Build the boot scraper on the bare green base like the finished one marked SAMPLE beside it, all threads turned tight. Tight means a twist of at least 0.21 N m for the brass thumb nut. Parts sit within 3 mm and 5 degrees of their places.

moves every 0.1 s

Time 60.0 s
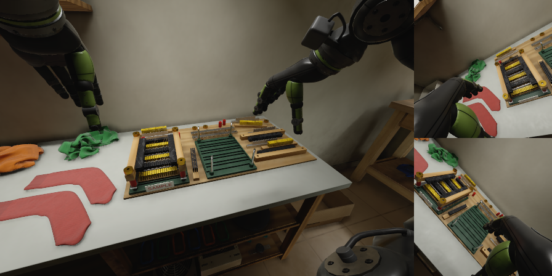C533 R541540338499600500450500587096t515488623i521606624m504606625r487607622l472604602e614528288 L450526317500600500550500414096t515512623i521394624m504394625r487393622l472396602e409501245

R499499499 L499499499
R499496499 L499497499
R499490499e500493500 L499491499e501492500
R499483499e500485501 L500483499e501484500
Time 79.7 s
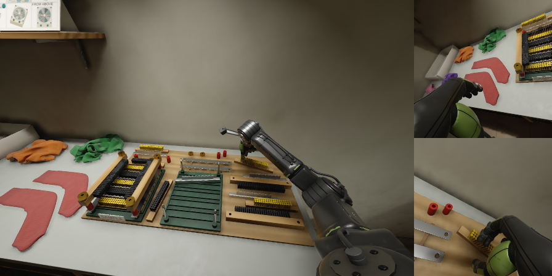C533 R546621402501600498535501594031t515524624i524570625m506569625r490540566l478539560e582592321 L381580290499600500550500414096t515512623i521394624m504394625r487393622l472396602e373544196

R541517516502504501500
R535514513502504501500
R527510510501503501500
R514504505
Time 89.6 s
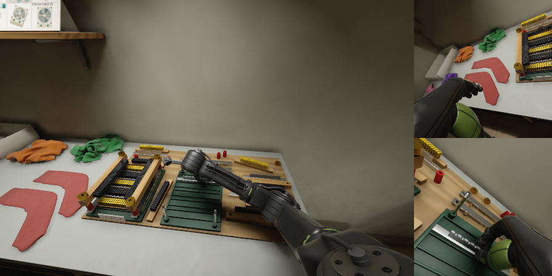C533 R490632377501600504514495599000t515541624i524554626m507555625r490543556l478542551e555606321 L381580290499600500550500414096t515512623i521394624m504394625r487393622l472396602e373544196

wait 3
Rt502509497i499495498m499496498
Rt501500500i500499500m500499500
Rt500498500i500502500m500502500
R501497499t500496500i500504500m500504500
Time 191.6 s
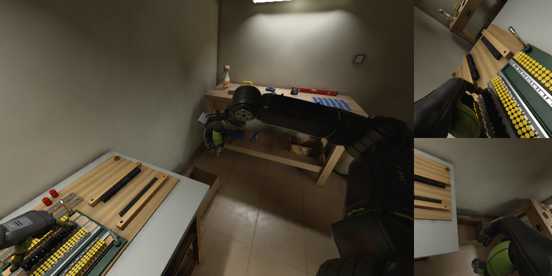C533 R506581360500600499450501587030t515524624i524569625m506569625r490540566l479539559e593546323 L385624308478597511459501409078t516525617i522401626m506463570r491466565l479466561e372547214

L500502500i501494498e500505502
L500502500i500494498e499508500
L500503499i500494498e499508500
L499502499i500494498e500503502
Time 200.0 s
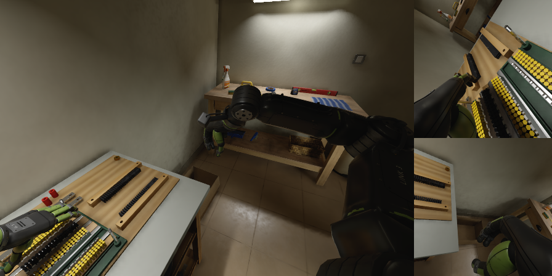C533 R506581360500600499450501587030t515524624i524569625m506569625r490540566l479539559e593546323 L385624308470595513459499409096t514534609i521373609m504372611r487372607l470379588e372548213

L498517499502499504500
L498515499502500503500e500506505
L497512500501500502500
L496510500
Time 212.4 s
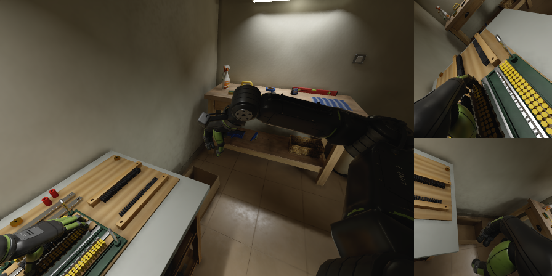C533 R506581360500600499450501587030t515524624i524569625m506569625r490540566l479539559e593546323 L393631305492600505459501409096t516531611i521378613m504378615r488381615l472385594e372551214

L500500499500502498500
L500501500500501500500i501502501
L500501500501501503500t498498501
L500502499502500505500
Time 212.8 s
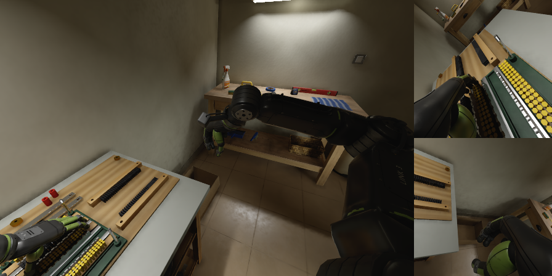C533 R506581360500600499450501587030t515524624i524569625m506569625r490540566l479539559e593546323 L393631305490599505458500409096t516532610i521378613m504378615r488381615l472385594e372551215

L499503499502499506500e500503501
hold
hold
hold
hold
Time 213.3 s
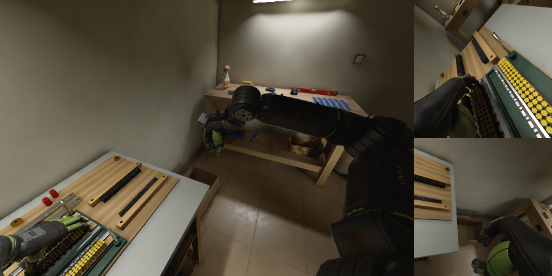C533 R506581360500600499450501587030t515524624i524569625m506569625r490540566l479539559e593546323 L392632305485599506459499409096t515532610i522378613m504378615r488381615l472385594e372552215

L500500499501498501500
L501499499501496501500
L501500499502496501500
L501500499502497502500t500498502
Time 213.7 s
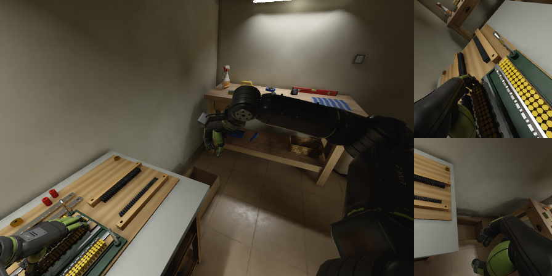C533 R506581360500600499450501587030t515524624i524569625m506569625r490540566l479539559e593546323 L393632305484599506463499407096t514532610i522378613m504378615r488381615l472385594e372552214

L501500499502498502500
L501500499502498502500i499502502
Lt501498502i498503502m500501500
L500501499502499500500r500501500l500501501
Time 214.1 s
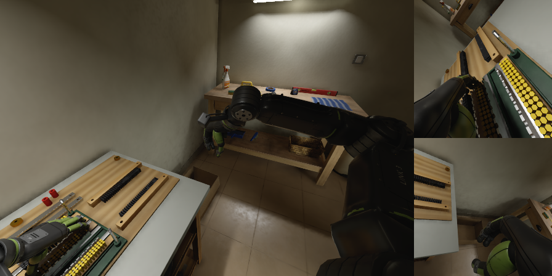C533 R506581360500600499450501587030t515524624i524569625m506569625r490540566l479539559e593546323 L393632305480598507466500406096t514532611i522378613m504378615r488381615l472385594e372553214

Lt501497502i499504502m500502501r500501501
L500500499501500500500r500501501
Li499505503
hold
Li499504502
Li500502501
Lt500501499i500499499m500499499r500499499l500499499
L500499500t500504497i500497497m500496497r500496497l500497497
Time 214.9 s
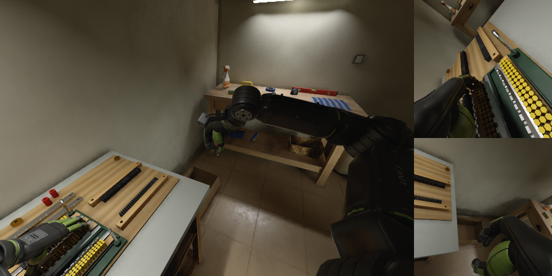C533 R506581360500600499450501587030t515524624i524569625m506569625r490540566l479539559e593546323 L393632305480598508466501406096t515529613i522376613m504380616r488383616l472386595e372553213

L500497500501500500500t500504496i500496496m500495496r500495497l500496496
L502497499502501505500i500497497
L503499497503502511500i500499499m500497498r500496497l499495495
L504501497504503513500i499500500r500494494l498493493
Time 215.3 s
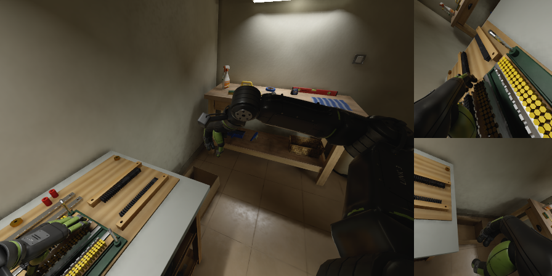C533 R506581360500600499450501587030t515524624i524569625m506569625r490540566l479539559e593546323 L393631305472595511465501406096t514534608i522373609m504375612r488377612l472384593e372554212

L504502497504503513500m500498499
L503502498504503513500
L502503498504503512500
L502502498502502507500l500499499
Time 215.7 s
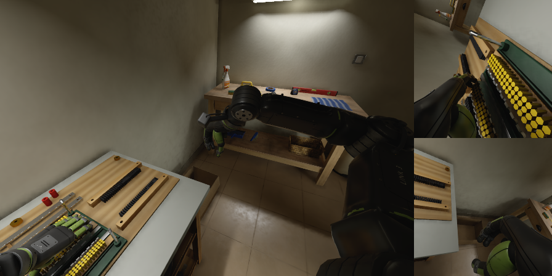C533 R506581360500600499450501587030t515524624i524569625m506569625r490540566l479539559e593546323 L393632304455587518461499408096t515534608i521373609m504373611r487372607l470378587e372559212

L501500499
hold
hold
L500498499501501501500t501497503i500505504m500505504r500504504l501505505
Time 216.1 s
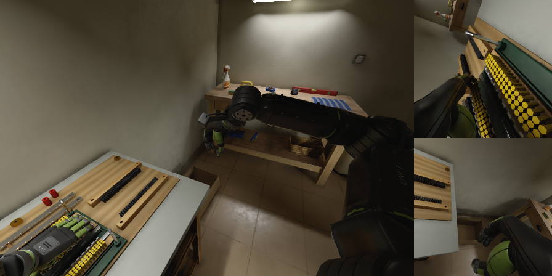C533 R506581360500600499450501587030t515524624i524569625m506569625r490540566l479539559e593546323 L393632304453586519460499408096t515534608i521373609m504373611r487372607l470377586e372559213

Lt501495505
Li500505504m500505504r500505504l501504504
Lt500499500i500501500m500500499r500506504l501503503
Lt500496502i500502501m500501500
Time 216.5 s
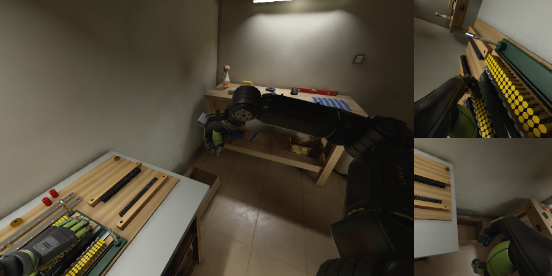C533 R506581360500600499450501587030t515524624i524569625m506569625r490540566l479539559e593546323 L393632304453586520460499408096t515533610i521376612m504377614r488379613l472383592e372559212

hold
L501498499t500495503r500501501l500501501
L501497498i500503502m500502501
L501497499500501499500t500497502
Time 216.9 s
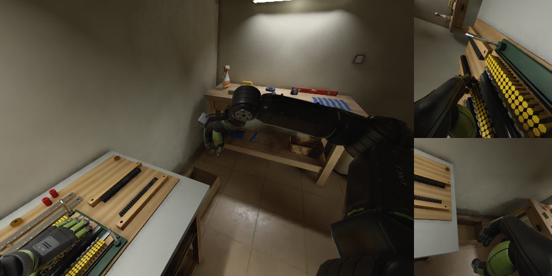C533 R506581360500600499450501587030t515524624i524569625m506569625r490540566l479539559e593546323 L394632304453586519459499409096t515530612i521376612m504377614r488381614l472384594e372559212

L500497499500501498500
L500497499498501496500r500501501
L500498499497501494500
L499498500497500493500i499503501m500502501l500501501
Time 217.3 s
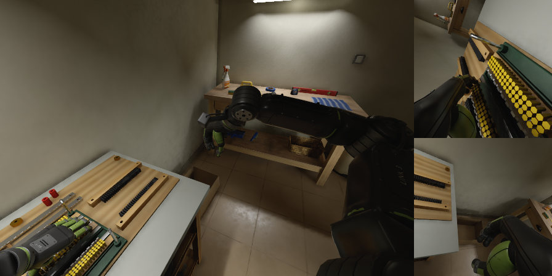C533 R506581360500600499450501587030t515524624i524569625m506569625r490540566l479539559e593546323 L394631304459590517458498409096t515530612i521377613m504378615r488382615l472384594e372557212

L498498500497500492500e501489503
L499499499497500492500
L498499500497499492500
L498499500496499492500t500497502i500502502
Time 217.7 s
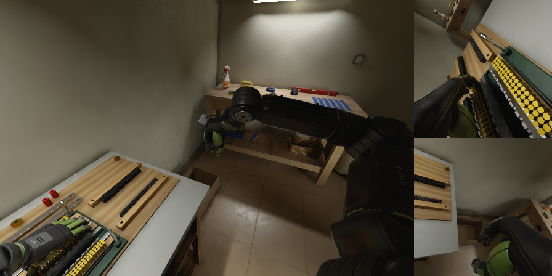C533 R506582360500600499450501587030t515524624i524569625m506569625r490540566l479539559e593547323 L394632304470595511459498409096t515530612i521378613m504378615r488382615l472385595e372553213

L498498500497500492500m500502501
Lt500496502i500503502e500500499
L500499499500500498500t499495503i500505503m500504502r500501501l500501501
Lt499495503i500507504m500506503r500502501l500502501
